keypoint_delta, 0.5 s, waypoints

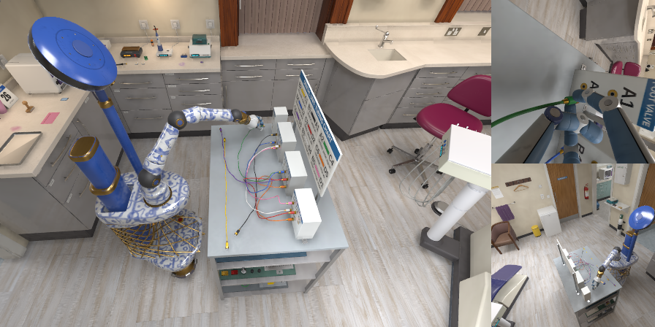R 120 995 1188, 65 64 41, 75 -63 -21, 18, tips 0 28 103, 11 2 146, -11 1 146. Base. Camera 1968, 1 75 66, 100 -2 0

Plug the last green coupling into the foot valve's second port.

R526508504520487490496506493i484497492m516498492 B500500500
